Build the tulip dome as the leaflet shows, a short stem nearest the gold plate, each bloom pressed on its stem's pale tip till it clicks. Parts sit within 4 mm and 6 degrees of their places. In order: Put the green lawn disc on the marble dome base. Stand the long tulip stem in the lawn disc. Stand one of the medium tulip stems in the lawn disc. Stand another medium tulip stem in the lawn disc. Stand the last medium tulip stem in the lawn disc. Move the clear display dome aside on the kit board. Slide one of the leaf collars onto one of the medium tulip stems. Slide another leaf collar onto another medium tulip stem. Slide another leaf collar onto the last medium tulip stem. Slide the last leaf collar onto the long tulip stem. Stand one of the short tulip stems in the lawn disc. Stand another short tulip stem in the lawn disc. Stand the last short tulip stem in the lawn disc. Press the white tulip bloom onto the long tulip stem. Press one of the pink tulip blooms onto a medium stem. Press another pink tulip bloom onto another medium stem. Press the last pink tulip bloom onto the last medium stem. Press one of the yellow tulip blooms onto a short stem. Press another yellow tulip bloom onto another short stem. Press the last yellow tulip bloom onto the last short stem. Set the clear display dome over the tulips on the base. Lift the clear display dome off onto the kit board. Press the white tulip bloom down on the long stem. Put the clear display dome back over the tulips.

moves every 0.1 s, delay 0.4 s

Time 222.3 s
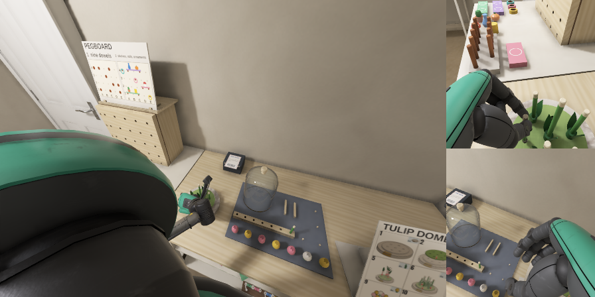C539 R599560281460591512529500596030t515524625i521569626m504570625r488570622l472572609e612554175 L465652348511581558598501480000t515463624i516445625m507455563r490457556l478458551e421600262 E542538

L500503500
L500503501
L500503500
L500504500501500501500
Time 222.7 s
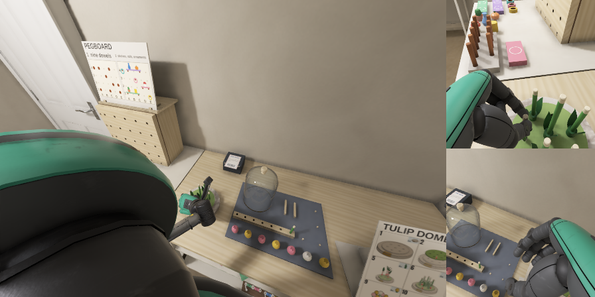C539 R599560281460591512529500596030t515524625i521569626m504570625r488570622l472572609e611554175 L465653348511581558598501480000t515463624i516445625m507455563r490457556l478458551e421600262 E542538

L501504499
L501503500501500501500
hold
hold
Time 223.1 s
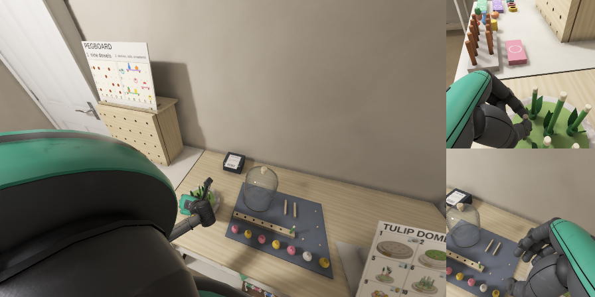C539 R599560281460591512529500596030t515524625i521569626m504570625r488570622l472572609e611554175 L465655348511581558598501480000t515463624i516445625m507455563r490457556l478458551e422601262 E542538

L500500499
hold
hold
hold
